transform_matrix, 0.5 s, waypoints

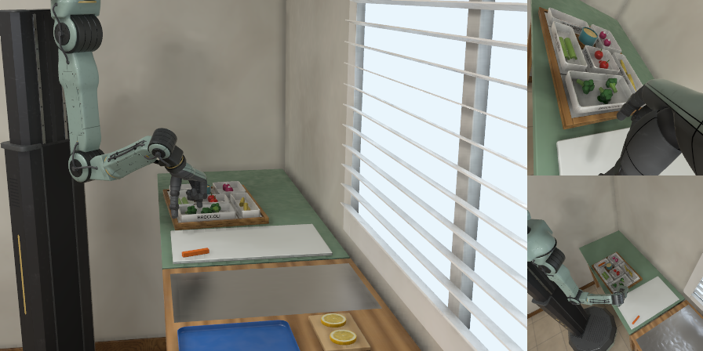R 390 123 96, -1 2 -100, -2 100 2, 67, tips 19 -3 148, 19 115 150, 8 52 89, -13 48 80. Base. Camera 1802 -1480 743, -56 79 -25, 82 57 0
matrix: -1.000 -0.018 -0.008 0.390 -0.018 1.000 0.016 0.123 0.007 0.016 -1.000 0.096; gripper: 0.067; thumb: 0.019 -0.003 0.148; index: 0.019 0.115 0.150; middle: 0.008 0.052 0.089; ring: -0.013 0.048 0.080
base: 0.000 0.000 0.000

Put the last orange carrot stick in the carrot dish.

matrix: -0.890 0.456 0.002 0.519 0.456 0.890 -0.002 0.001 -0.002 -0.001 -1.000 0.082; index: 0.020 0.115 0.150; middle: 0.008 0.052 0.090
